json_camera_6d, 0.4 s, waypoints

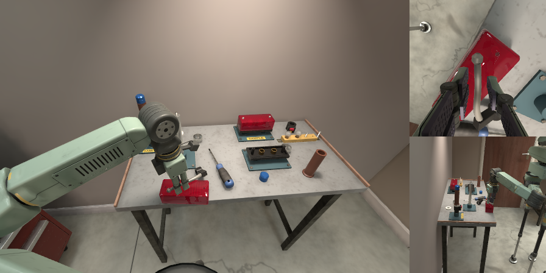R -81 147 527, 7 73 68, -56 -54 63, 26. Base. Camera 1344, 0 -76 -65
{"arm": {"position": [-0.081, 0.147, 0.527], "rotation": [-0.829, 0.425, -0.364, -0.555, -0.541, 0.631], "gripper": 0.026}, "base": [0.000, 0.000, 0.000]}

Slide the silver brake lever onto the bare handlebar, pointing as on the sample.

{"arm": {"position": [-0.081, 0.146, 0.527], "rotation": [-0.828, 0.425, -0.367, -0.557, -0.538, 0.632], "gripper": 0.007}, "base": [0.000, 0.000, 0.000]}
